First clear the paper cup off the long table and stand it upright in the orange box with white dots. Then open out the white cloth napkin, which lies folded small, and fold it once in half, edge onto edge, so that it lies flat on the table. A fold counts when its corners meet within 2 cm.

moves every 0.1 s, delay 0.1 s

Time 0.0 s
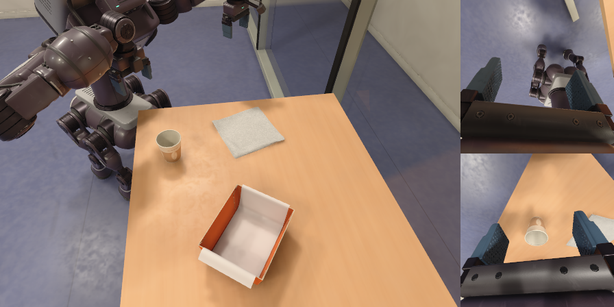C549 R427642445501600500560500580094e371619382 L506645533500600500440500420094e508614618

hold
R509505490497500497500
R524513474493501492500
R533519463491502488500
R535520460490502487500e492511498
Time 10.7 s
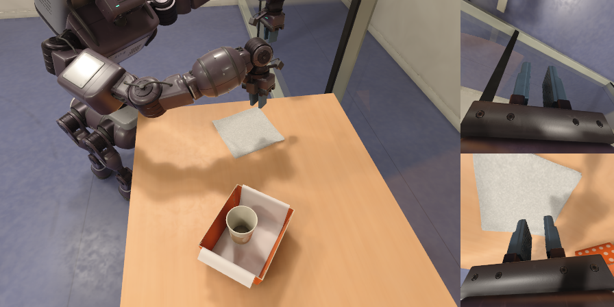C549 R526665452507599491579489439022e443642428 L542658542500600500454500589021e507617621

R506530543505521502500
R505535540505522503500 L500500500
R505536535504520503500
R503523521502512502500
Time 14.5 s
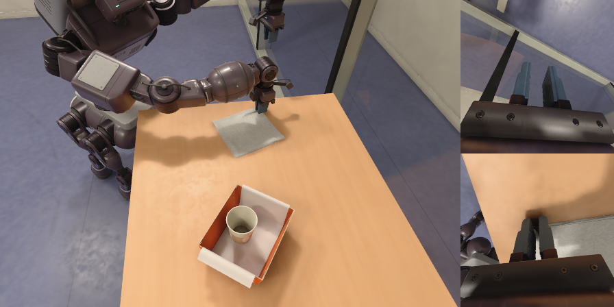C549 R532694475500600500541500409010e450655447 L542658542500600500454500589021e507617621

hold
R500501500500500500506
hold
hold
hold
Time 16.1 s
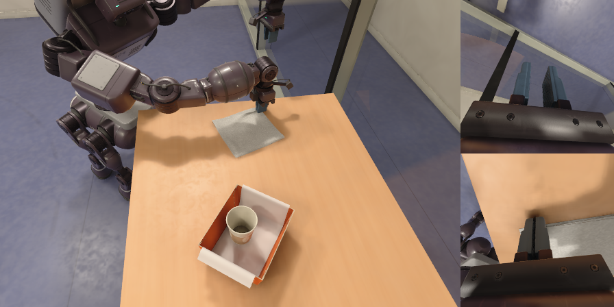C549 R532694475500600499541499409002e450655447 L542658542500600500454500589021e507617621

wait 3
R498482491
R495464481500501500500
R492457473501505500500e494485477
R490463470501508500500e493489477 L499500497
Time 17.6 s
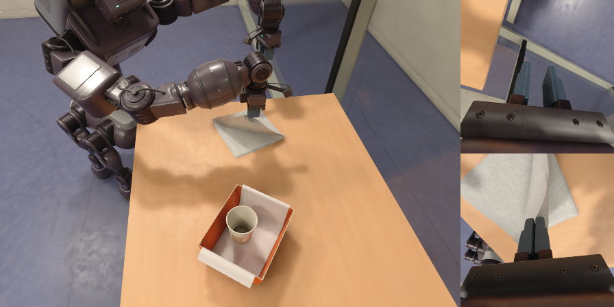C549 R520669437500600500506500400002e437642419 L536663513500600500454500589021e520622597

R491508474500507500500 L490513456
R498504491 L491520458
L492527462
L492532465
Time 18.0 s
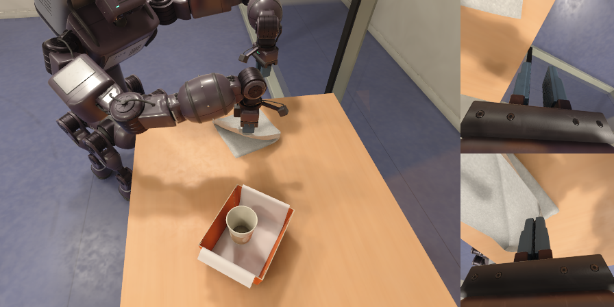C549 R517672425500600500495500400002e432644412 L532668493500600500454500589021e525627578

L492536466e502515468
R500500501 L494534469
L496521481
hold
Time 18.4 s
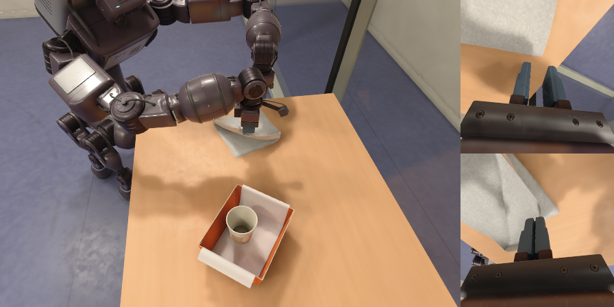C549 R517672425500600500495500400002e432644413 L529683478500600500454499589021e526634564

hold
L500500501
hold
hold
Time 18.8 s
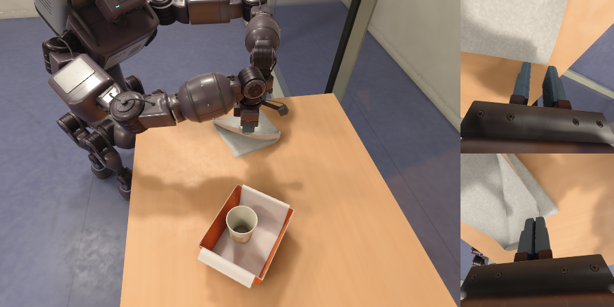C549 R517672425500600500495500400002e432644412 L528684476500600500454500589021e526635562

R501500500
R501501500
L501501500
L501501500
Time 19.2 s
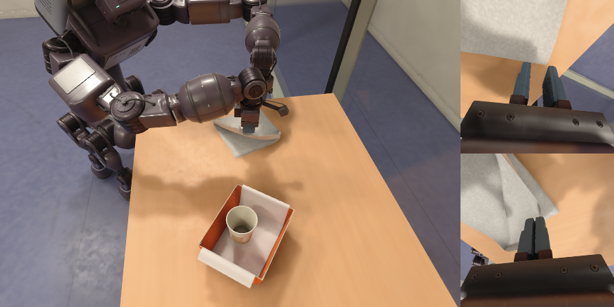C549 R517672425500600500495500400002e433644413 L528684477500600500454500589021e526635563

hold
hold
L503513501
L506525502
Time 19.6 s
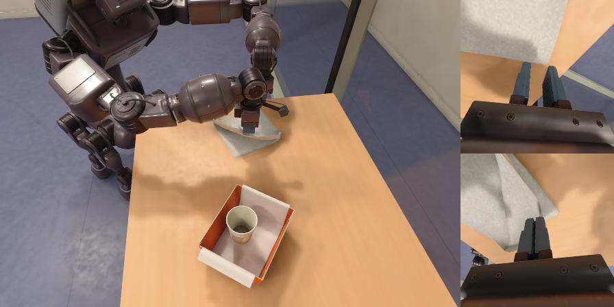C549 R517672425500600500495500400002e433644413 L529685477500600500454500589021e526635563

L505524502
R500500500 L502514500
L500509500
L500509500
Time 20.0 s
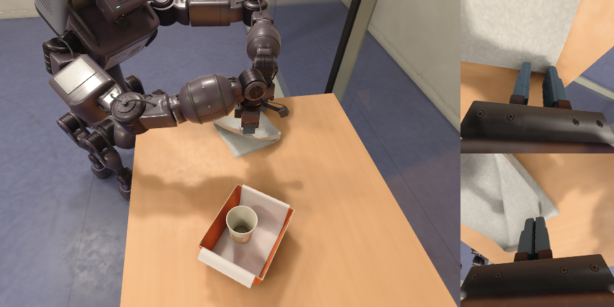C549 R517672425500600500495500400002e433644413 L530693477500600500454500589021e526639563

L500507500
hold
hold
L500503500500500500496
hold
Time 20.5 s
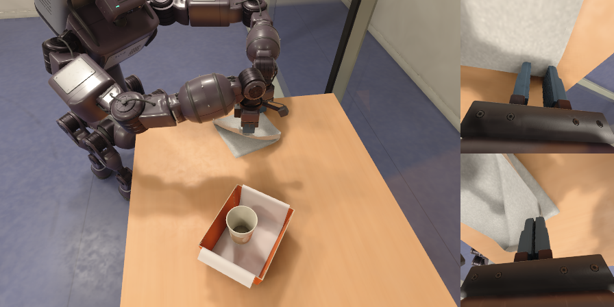C549 R517672425500600500495500400002e433644413 L530695477500600500454500589021e526640563

L500504500500500500496
hold
L500504500501500500505
hold
L500504501500500500490
L500504501500500500491
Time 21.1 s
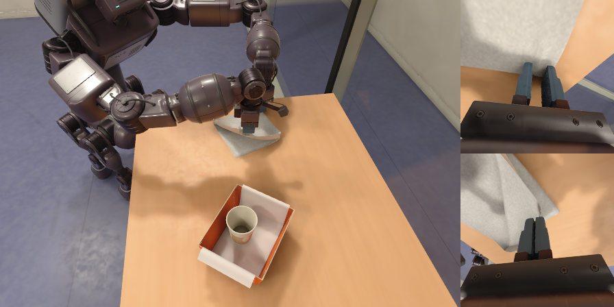C549 R517672425500600500495500400002e433644413 L530695477500600500454500589017e526640562

L500504501501500500509
hold
hold
hold
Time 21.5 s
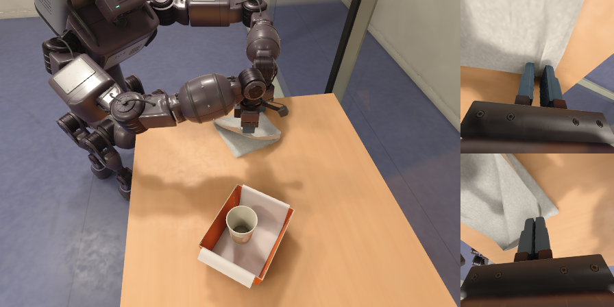C549 R517672425500600500495500400002e433644413 L530695477500600500454500589016e526640563

L500504500500500500496
hold
L500503501
hold
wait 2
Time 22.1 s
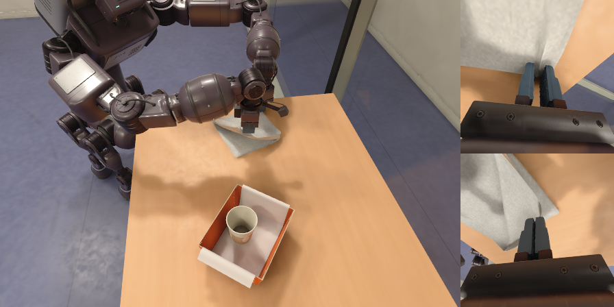C549 R517672425500600500495500400002e433644413 L530695477500600499454500589013e526640563

L501503500501500500497
L501504500501500500497
L500504501
L500504501500500499497
